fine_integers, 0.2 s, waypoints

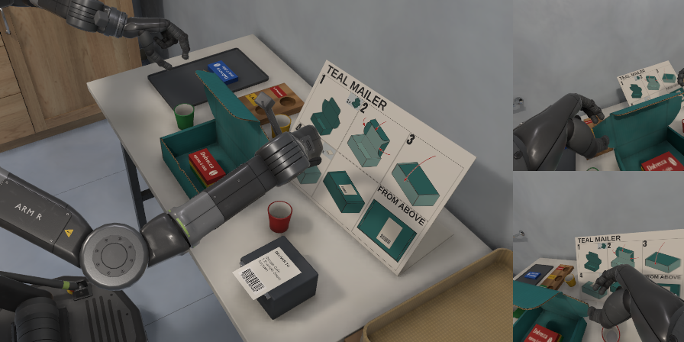R 615 -179 235, -13 69 -71, 98 18 0, 30, tips 15 24 124, 24 69 125, 6 69 125, -10 40 66, -21 39 60. L 476 155 262, 42 -41 -81, -91 -17 -38, 30, tips 15 -24 124, 24 -69 125, 6 -70 125, -10 -41 66, -21 -40 60. Base. Camera 266 -939 974, 25 67 -70, 94 -34 1
61476,-17868,23457,-15794,-18887,-6522,3024,1505,2395,12444,2370,6931,12531,605,6906,12537,-995,3986,6571,-2149,3868,5965,47606,15471,26195,21851,-20050,9655,3047,1508,-2395,12398,2403,-6904,12547,625,-6978,12536,-996,-4059,6557,-2147,-3952,5958,0,0,0

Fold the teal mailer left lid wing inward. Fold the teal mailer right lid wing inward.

61446,-17474,22971,-15786,-18871,-6527,3009,1520,2378,12445,2364,6869,12543,602,6926,12543,-1007,4018,6642,-2124,3858,5963,51600,18981,23559,20301,-17627,8487,3018,1502,-2407,12397,2404,-6901,12549,695,-6888,12471,-1002,-4053,6474,-2125,-3953,5972,-16,-17,-3
